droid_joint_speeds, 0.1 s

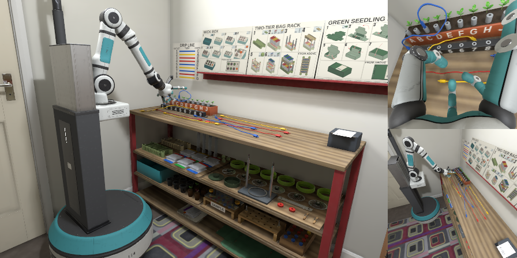R joints 12 6 142 135 30 8, 581 -9 915, 81 18 -56, -44 -44 -78, 40, tips 0 -28 133, 113 -37 129, 17 23 133, -17 23 132, -113 -37 129. Torso joints 563. Base. Camera -622 -1312 1173, 71 65 -27, 68 -74 2

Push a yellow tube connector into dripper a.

[0.01, -0.11, 0.03, -0.47, 0.02, -0.55, 0.75, 0.000, 0.000, 0.000, 0.000, 0.000, 0.000, 0.000, 0.000, 0.000, 0.000, 0.000, 0.000, 0.000, 0.000, 0.000, 0.000, 0.000, 0.000, 0.00]
